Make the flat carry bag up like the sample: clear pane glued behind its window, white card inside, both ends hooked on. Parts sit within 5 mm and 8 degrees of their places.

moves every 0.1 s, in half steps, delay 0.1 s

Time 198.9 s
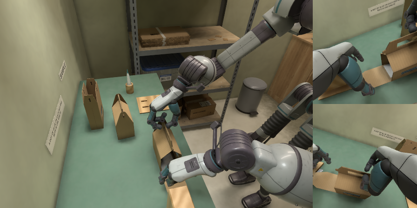C539 R508640378503596473401500489003t524541633i527575635m509555592e582635489 L518655336494597525597500523067t522502653i522383654m509445593e655632301

Rt500505500i500496501 Lt500497500i500503500
Lt500497500i500505500m500500499
Rt500499500i501495500 Lt500489501i501511501m501500496
Ri501494500 Lt500500499i500499500m501500500
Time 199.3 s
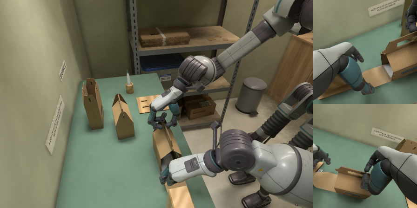C539 R508640378503596473401500489000t524544634i527573636m509555592e582635489 L518655336494597525597500523062t522498654i522387655m508445593e655632301

Lt500501499
Rt500500499i500498500 Lm500500503
Rt500505499i500498499m500500499
Rt501508497i501495496m500500497 Lt500498500i500501500
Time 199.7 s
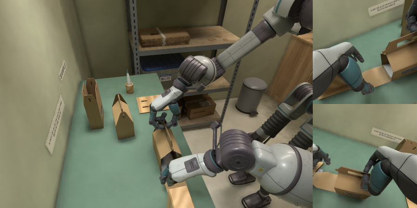C539 R508640378503596473401500489000t524542633i528567636m509555592e582635489 L518655336494597525597500523060t522497653i522387655m509445592e655632301

Rt501511496i502492495m500500496 Lt500497500
Rt501511495m500500496 Lt500491501i500507501m500500498
Rt501510496i501493496m500500496 Lt500499500i500502500m499500500
Rm500500496 Lt500496500i500503500m500500499
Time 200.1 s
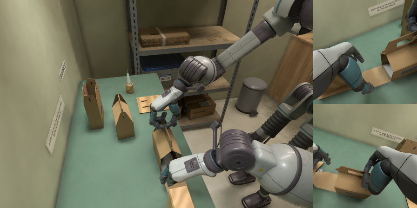C539 R508640378503596473401501489000t524547632i529565634m509555588e582635489 L518655336494597525597500523057t522494653i522389655m509445593e655633301

Ri501492496m500500496 Lt500501499i500497499m500500501
Rm500500496 Li500501500
Rm500500496 Lt500496500i500504500
Lt499500500i500502500
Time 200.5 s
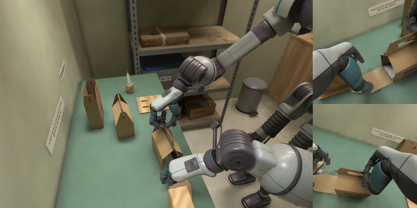C539 R508640378503596473401500489000t524547632i528565634m509555583e582635489 L518655336494597525597500523054t522492653i522390655m509445593e655632301

Rm500501497
hold
hold
R499500506496500500500 Lt500498500i500501500
R497498510494500499500 Lt500497500
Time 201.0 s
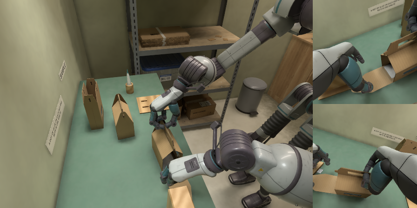C539 R508640378503596473401500489000t524547632i528565634m509556579e582635489 L518655336494597525597500523052t521491653i522392655m509445593e655632301

R496494516492500497500 Lt500491500i500507500m500500498
R496494522490500497500e505502527 Lt500498500i500502500m500501500
R493494527492500499500 Lt501497495i500504496
R490496533494500499500 Lt501498492i501504492m500500501
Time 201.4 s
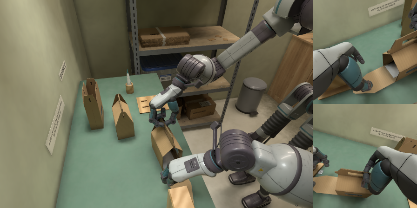C539 R507639381505595468401501489000t524547632i528565634m509556579e584636493 L518655336494597525597500523044t521486653i522396655m509445592e655632301

R490498539 Li500505492
R489498545 Lt500497493i501504492
R491500545 Lt501495490i501504492
R489500545 Lt502494490i502504492
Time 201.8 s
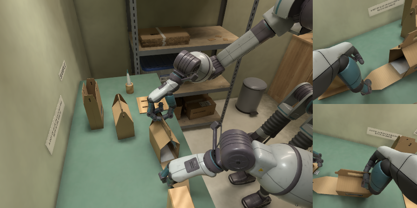C539 R505639389505594465401501489000t524547632i528565634m509556579e585637500 L518655336494597525597500523039t522483645i522402646m509446593e655632301

R490502539 Lt501495491i501504492
R493504529 Lt500499500i500501500
R496504520 Lt500496500i500504500m500500498
R497504512 Lt500499499i500501498m500500501
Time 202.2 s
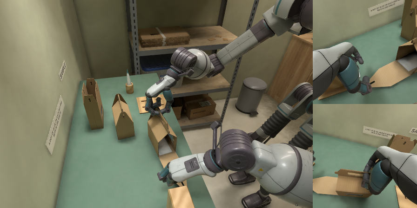C539 R503639397505594465401501489000t524547632i528565634m509556579e586637506 L518655336494597525597500523030t524477634i524407637m509446593e655632301

Lt500498500i501503498m500500499
Lt500495500i501505498m500500497
Lt500501499i500499499m500500501
Lt500501498i500498499m500500502
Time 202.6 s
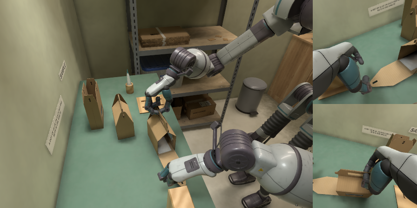C539 R503640399505594465401501489000t524547632i528565634m509556579e587637507 L518655336494597525597500524026t524474635i525410636m509445591e655632301

L502504500
L508518505500496500500i500499500
L517534510502490500500i500501500
L525550515502486502500t500499500
